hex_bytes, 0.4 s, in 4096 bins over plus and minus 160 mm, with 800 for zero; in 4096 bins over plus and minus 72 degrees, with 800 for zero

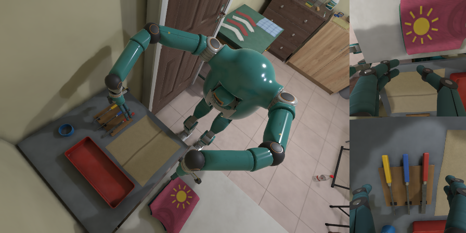R -150 849 487, 1 100 1, 75 0 -66, 126, tips 0 -84 140, 12 83 141, -12 83 141. L 187 794 145, 1 100 1, -78 2 -62, 36, tips 0 27 146, 12 -26 147, -12 -26 147. Base. Camera 924, 17 86 48, 98 -20 0

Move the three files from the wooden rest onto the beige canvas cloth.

7F67EF9788008008000008008C284A800762840800762840800800800800800800B63800800800800800800800800800800800800
